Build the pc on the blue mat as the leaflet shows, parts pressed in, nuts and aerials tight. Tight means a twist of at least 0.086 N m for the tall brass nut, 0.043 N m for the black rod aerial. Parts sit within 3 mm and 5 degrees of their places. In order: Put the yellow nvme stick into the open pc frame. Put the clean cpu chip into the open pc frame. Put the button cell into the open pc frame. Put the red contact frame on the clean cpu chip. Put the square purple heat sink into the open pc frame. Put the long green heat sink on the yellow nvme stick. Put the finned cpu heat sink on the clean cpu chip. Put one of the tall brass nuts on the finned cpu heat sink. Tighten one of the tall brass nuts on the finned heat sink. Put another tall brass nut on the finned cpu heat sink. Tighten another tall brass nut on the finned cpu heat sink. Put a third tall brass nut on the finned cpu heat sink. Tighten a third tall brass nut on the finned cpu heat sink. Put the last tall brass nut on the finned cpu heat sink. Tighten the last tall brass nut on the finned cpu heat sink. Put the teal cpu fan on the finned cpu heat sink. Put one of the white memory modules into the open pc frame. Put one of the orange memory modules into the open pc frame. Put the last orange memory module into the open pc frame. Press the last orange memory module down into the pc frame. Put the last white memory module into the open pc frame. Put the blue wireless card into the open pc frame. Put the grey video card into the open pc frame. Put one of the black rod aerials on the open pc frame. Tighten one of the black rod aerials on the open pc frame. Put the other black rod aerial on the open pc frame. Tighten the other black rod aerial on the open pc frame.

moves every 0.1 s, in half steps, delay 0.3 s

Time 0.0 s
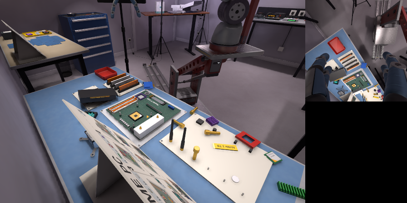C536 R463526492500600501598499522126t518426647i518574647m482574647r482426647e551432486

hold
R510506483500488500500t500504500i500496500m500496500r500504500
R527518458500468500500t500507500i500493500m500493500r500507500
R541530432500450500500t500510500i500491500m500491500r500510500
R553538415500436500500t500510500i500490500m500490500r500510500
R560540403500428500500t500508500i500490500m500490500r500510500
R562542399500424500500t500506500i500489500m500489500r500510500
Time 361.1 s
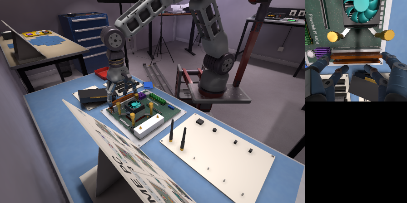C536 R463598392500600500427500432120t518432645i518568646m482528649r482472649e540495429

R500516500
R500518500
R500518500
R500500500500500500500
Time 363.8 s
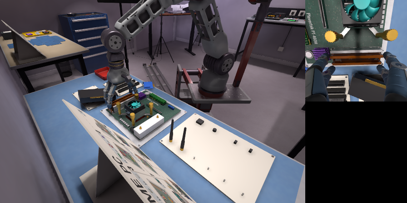C536 R463598392500600500427501432126t518427647i518574646m482565647r482432647e539495429

hold
hold
Rt500503500i500498500m500498500r500502500
Rt500507500i500495500m500494500r500505500
Rt500509500i500492500m500491500r500508500
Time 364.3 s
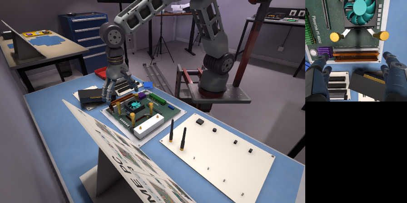C536 R463594392500600501427501432126t518427646i518573647m482573646r482427647e540494429

Rt500510500i500490500m500490500r500509500
Rt500509500i500490500m500490500r500510500
Rt500507500i500490500m500490500r500510500
Rt500506500i500489500m500489500r500511500
Rt500505500i500489500m500489500r500511500
Rt500506500i500489500m500489500r500511500
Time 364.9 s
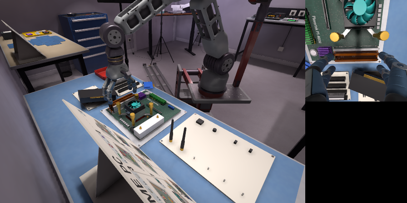C536 R463594392500600501427501432106t518439646i518562647m482561647r482438647e540494429

Rt500507500i500495500m500495500r500504500
Rt500508500i500495500m500495500r500504500
Rt500508500i500496500r500504500
Rt500502500i500489499m500489499r500511499
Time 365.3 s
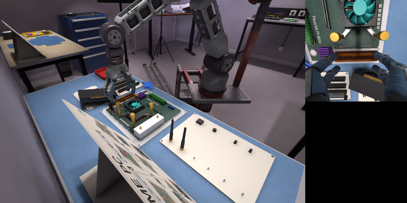C536 R463594392500600501427501432086t518447646i518549647m482548647r482451647e540494429

Rt500497500i500499500m500499500r500501500
Rt500499500i500501500r500499500
Rt500502500i500500501m500501500r500501500
Rt500504500i500501500m500502500r500499500
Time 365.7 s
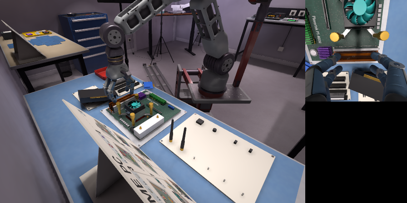C536 R463594392500600501427501432071t518455646i518542647m482541646r482457647e540494429

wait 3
R500504500
R500508500
R500510500
R500512500
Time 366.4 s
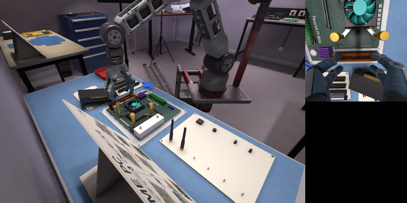C536 R463594392500600501427501432070t518457646i518543647m482542646r482457647e540494429

R500516500
R502518501i500501501
R502522501
R502526501i500502502
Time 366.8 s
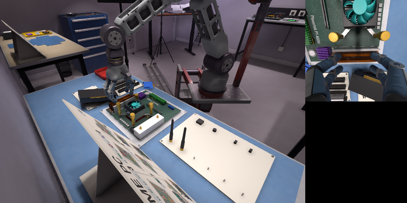C536 R463595392500600500427500432069t518457646i518542646m482543646r482457647e540495429

R502530501
R502534501
R502536501
R503534502t500501501i500503502
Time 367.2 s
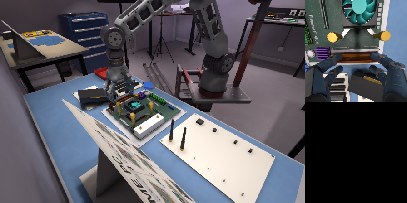C536 R463596391500600500427499432069t518457646i518542645m482543646r482457647e540495429

R503536502
hold
R498502499500500500500t501500502i500503503
R500502500503500499500
hold
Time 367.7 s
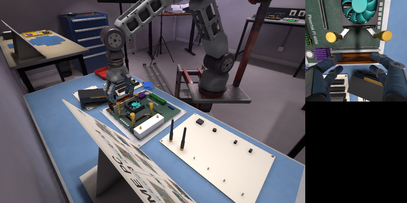C536 R463597391500600499427500432069t518457646i518542646m482543646r482457647e539495429

Rt500500499i500499500
Ri500499499
hold
R503504499503500499500i500498499
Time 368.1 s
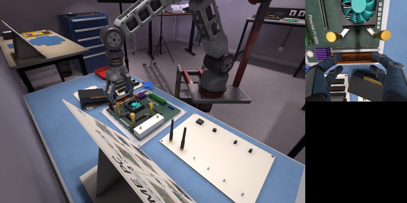C536 R462596391500600499427500432072t519457648i518545648m482543646r482457647e539495429

R504492500504500500500
R503478499i500497500
R500476500503500499500
hold
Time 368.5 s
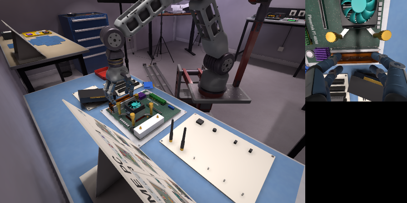C536 R463597391500600500427500432072t519457646i518545646m482543646r482457647e540495429

Ri500500501
R500500500i500501500
hold
hold
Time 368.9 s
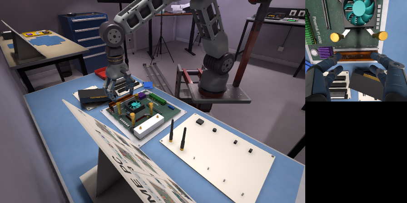C536 R463593391500600502426501432069t519457646i518543646m482543646r482457647e541494429

hold
Rt500498500i500502500m500503500r500498500
Rt500494500i500506500m500506500r500494500
Rt500491500i500509500m500509500r500491500
Rt500489500i500511500m500511500r500489500
Rt500489500i500511500m500512500r500489500
Rt499489500i500511500m500512500r500489500
Rt499489500i500511500m500511500r500489500
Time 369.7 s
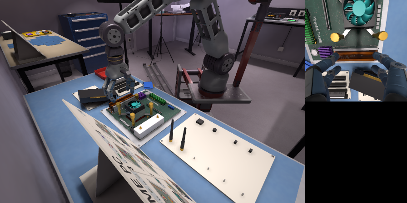C536 R463593391500600502427501432084t519450647i518550647m482549647r482450647e541494429

Rt500491501i500511500m500511500r500488500
Rt500489500i500511500m500511500r500488500
Rt500494500i500508500m500508500
Rt500495500
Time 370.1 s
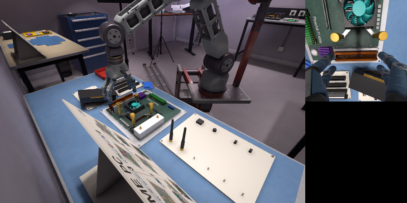C536 R463593391500600502427501432113t518435647i518564647m482564647r482436647e541494429

hold
R500494504t500499500
R495478520
R491466541
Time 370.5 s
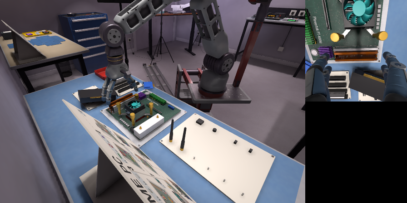C536 R463593391500600502427501432126t518426647i518574647m482574647r482426647e541494429

R484474569
R479490594
R475498608
R474498610
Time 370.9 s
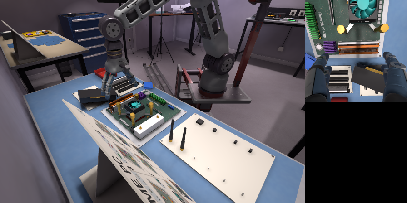C536 R462588398500600502427501432126t518426647i518574647m482574647r482426647e542493431

R474498610502502501500
R474498610
R474498610
R476502606
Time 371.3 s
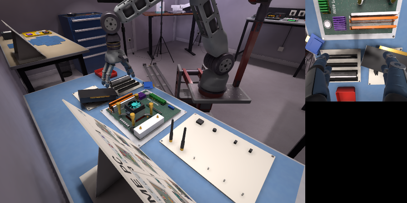C536 R456588420500600501426501432126t518426647i518574647m482574647r482426647e541491440

R480518588
R486532565500498500500
R491542536
R497538514
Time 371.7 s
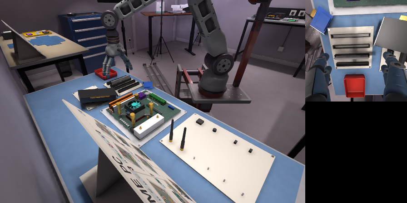C536 R451588443500600502426501433126t518426647i518574647m482574647r482426647e539491449

R501524503
hold
hold
hold
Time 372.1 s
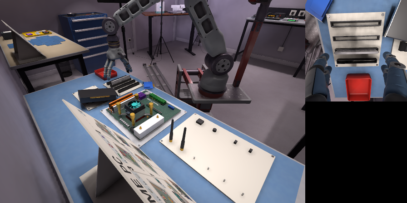C536 R450596450500600501427501432126t518426647i518574647m482574647r482426647e535494453

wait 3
R498508499
R497518498497500501500
R498528499
R499532502
R500522500
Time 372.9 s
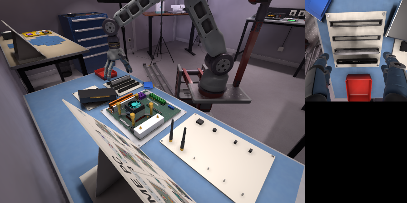C536 R450597450500600502427501432126t518426647i518574647m482574647r482426647e535494453

R500508500
hold
hold
Rt500504500i500496500m500496500r500503500
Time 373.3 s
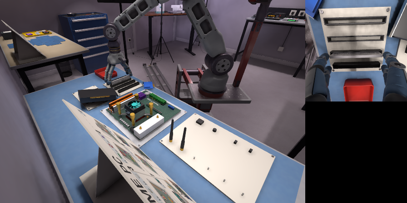C536 R450602450500600500427500432126t518426647i518574647m482574647r482426647e533496453

Rt500507500i500493500m500493500r500507500
Rt500509500r500509500
Rt500504502i500492503m500493503r500507503
Rt500512504i500478506m500481505r500518505
Rt500521505i500463506m500468505r500530505
Rt500523504m500471502r500529502
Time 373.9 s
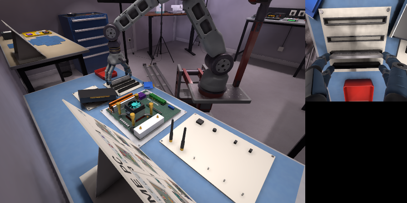C536 R450602450500600500427500432123t518431647i518571646m482567647r482434647e533496453

Rt500525503i500465503m500480499r500521499
Rt500525503i500463503r500507499
Rt500521503i500469504m500501500r500499500
Rt500515503i500478504m500513501r500487500
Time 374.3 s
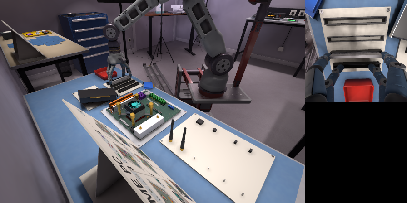C536 R450602450500600501427500432120t518431648i518568648m482537652r482461652e533496453

Rt500521504i500469504m500504501r500498500
Rt500525504i500465503m500496499r500505499
Ri500464503m500491499r500509499
hold
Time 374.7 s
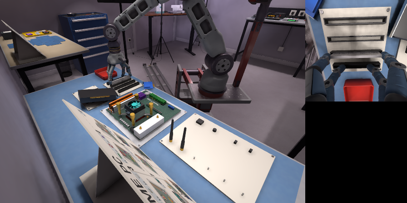C536 R450602450500600501427500432122t518431647i518568648m482539652r482460652e533496453

hold
R501470489500502500500
R505434480500504500500
R506404469499508502500
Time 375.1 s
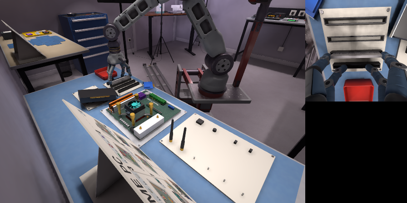C536 R450602450500600501427501432121t518431647i518568647m482532651r482468651e532496453

R508398454499508502500
R515428421
R523468391498496499500
R526492374498492499500
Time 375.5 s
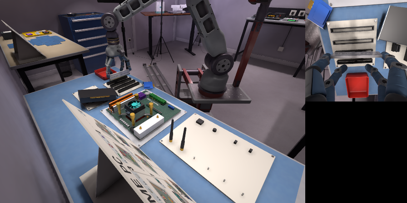C536 R451587445500600501424500435121t518431647i518568647m482531651r482468651e537492451

R527498372500492500500
R528502371500492500500
R526508377498494499500
R522536402
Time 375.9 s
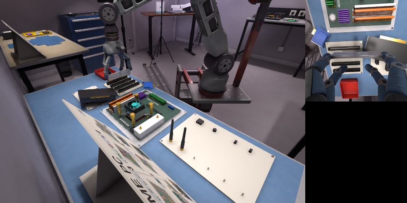C536 R455580422500600500426500433121t518431647i518568647m482531651r482468651e542490444

R515562430498502499500
R509568457500504500500
R506556478500504500500
R502530492
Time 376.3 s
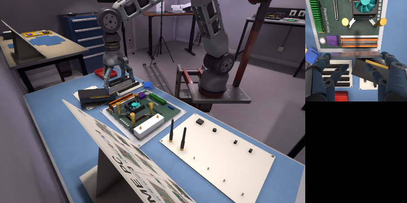C536 R460585398500600501428500431121t518431647i518568647m482531651r482468651e542492434

R501510498
hold
hold
hold
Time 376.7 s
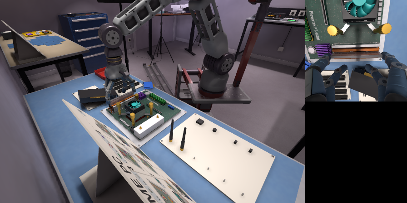C536 R461595394500600501426501432121t518431647i518568647m482531651r482468651e539495430

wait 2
R500502500
R499506502498500499500
R497510501
R497512501
R499512502
R501512503
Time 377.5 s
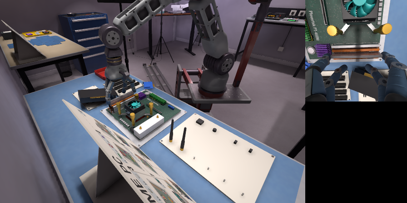C536 R461596394500600500426500432121t518431647i518568647m482531651r482468651e539495430

R500512500
R500512500
R498514499500500500500
R498518499t500526504i500466504
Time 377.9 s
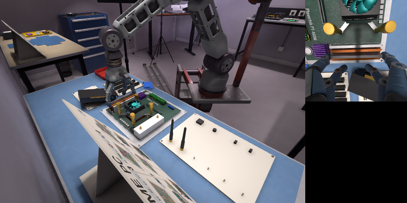C536 R461598394500600500426500432121t518431647i518568647m482531651r482468651e538496429

R499518497
R500500500500500500500
hold
R498502499
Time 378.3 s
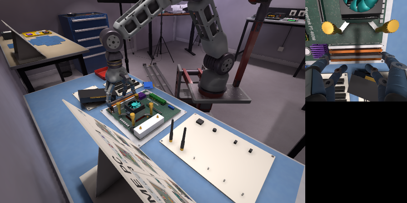C536 R461599394500600499427499432121t518430646i518567647m482531651r482468651e538496430

hold
hold
hold
Rt500522505i500473504
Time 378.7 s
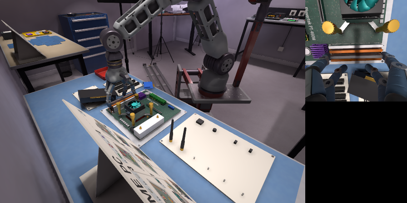C536 R461599394500600499427499432121t518430646i518568647m482531651r482468651e538496430

Rt500510503i500487503
Rt500499500i500500501
Ri500501500m500501500r500499500
Rr500498500
Rt500501500i500501500m500502500
Rt500499500i500502500m500503499r500497499
Rt500498500i500503500m500505498r500495498
Rt500499501m500505497r500495497
Ri500502500m500508497r500492497
Rt500499501m500512498r500488498
Rm500516499r500484499
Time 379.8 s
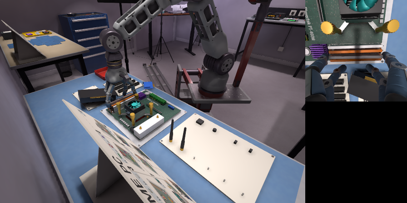C536 R461599394500600499427499432126t518426645i518572647m482534650r482465650e538496430

Rm500519499r500481499
R501486498503500499500m500520499r500481499
R501466498m500518499r500486500
R501466498502500501500m500515500r500485500
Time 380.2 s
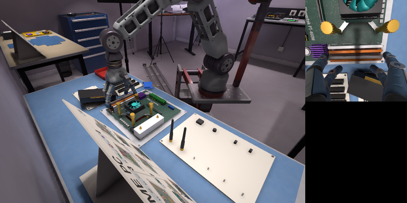C536 R461600394500600499427499432126t518424646i518574647m482546648r482453647e538496430

R500482496t500501500m500509500r500492500
R501496494r500495500
Rt500501500r500499500
Rt500501500
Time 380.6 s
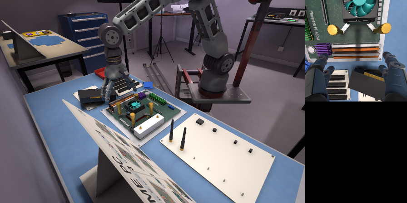C536 R461594394500600500427500432126t518424646i518574647m482570647r482431647e539495430

hold
Rt500501500
Rt500504500i500496500m500496500r500504500
Rt500507500i500493500m500493500r500507500
Rt500510500i500490499m500490499r500510499
Rt500510500i500490499m500490499r500510499
Rt500508500i500490500m500490500r500510500
Rt500506500i500490500m500490500r500510500
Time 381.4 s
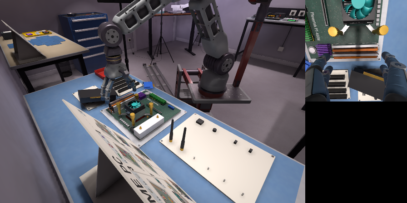C536 R461594393500600501427500432123t518430647i518570647m482570647r482430647e539495430

Rt500505500i500489500m500489500r500511500
Rt500506500i500489500m500489500r500511500
Rt500507500i500490500m500490500r500510500
Rt500508500i500495500m500495500r500505500
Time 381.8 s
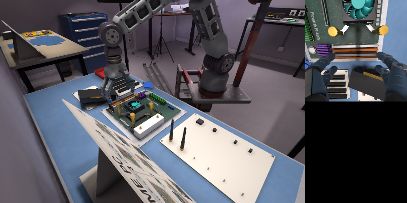C536 R461594393500600501427500432099t518442647i518557647m482557647r482443647e539495430

Rt500508500i500496500m500496500r500504500
Rt500497500
Rt500505500i500485499m500485499r500515499
Rt500499500i500499500m500499500r500501500
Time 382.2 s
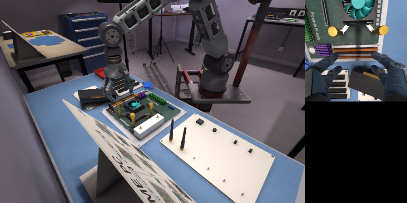C536 R461594393500600501427500432079t518450647i518545647m482545647r482455647e539495430

Rt500504500
Rt500503499
Rt500503500
Rt500502500
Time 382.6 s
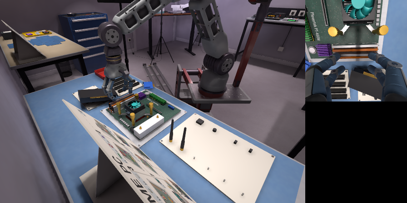C536 R461594393500600501427500432066t518454647i518537646m482537646r482463646e539495430

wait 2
R500502500
R500504500
R500508500
R500510500
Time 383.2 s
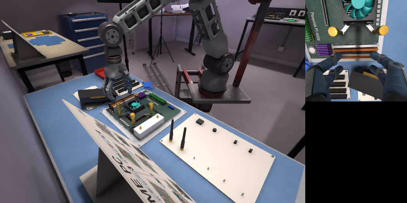C536 R461594393500600501427500432069t518457647i518542647m482543647r482458647e539495430

R500512500
R500516500
R502520501
R502522501i500501501
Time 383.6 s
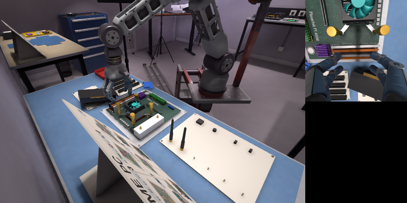C536 R461595393500600500427500432069t518457647i518542646m482543647r482458647e539495429

R501524503i500501501
R501530503
R502534501i500501502
R502538501i500501502
